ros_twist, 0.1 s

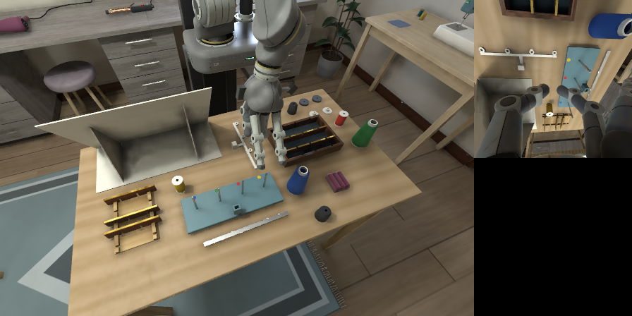R 478 -18 959, 10 -19 -98, 99 5 10, 13, tips 0 -19 176, 30 125 157, 0 17 178, -30 124 157. Camera 855 -185 1418, -55 18 -81, 32 95 0

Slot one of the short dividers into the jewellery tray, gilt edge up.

twist: {linear: {x: 0.003, y: -0.267, z: 0.000}, angular: {x: -0.23, y: 0.02, z: -0.04}}
gripper: {position: 0.013}
thumb: {thumb_x: 0.000, thumb_y: 0.000, thumb_z: 0.000}
index: {index_x: 0.000, index_y: 0.000, index_z: 0.000}
middle: {middle_x: 0.000, middle_y: 0.000, middle_z: 0.000}
ring: {ring_x: 0.000, ring_y: 0.000, ring_z: 0.000}
